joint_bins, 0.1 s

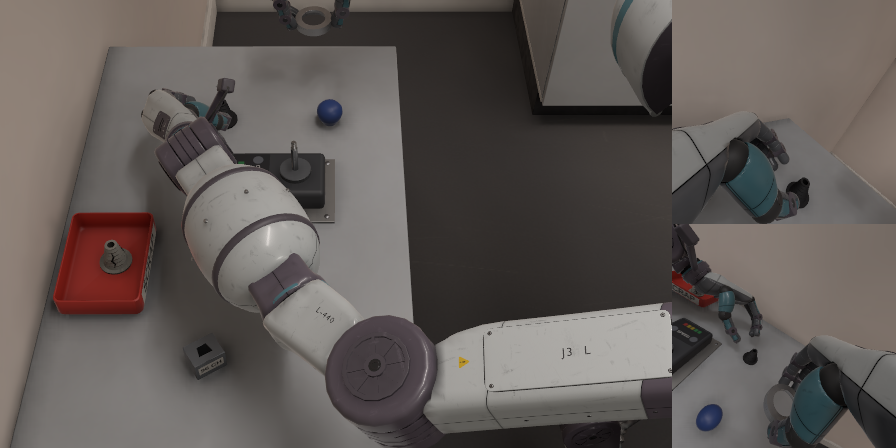R joints 34 130 -50 123 -134 9 -102, 472 -624 148, 0 1 -100, 98 -22 -1, 49, tips 22 20 153, 30 91 154, 6 89 154. L joints 95 -10 -87 61 86 -28 41, 665 -523 63, -45 -62 -64, -81 59 0, 45, tips 21 -26 153, 30 -91 155, 6 -91 154. Torso joints 437. Camera 639 527 1050, -11 -62 -78, -98 18 0

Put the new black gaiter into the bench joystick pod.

128 128 128 128 128 128 128 73 128 128 128 128 128 128 128 129 129 127 125 126 125 127 130 129 79 128 127 128 128 130 128 128 130 128 128
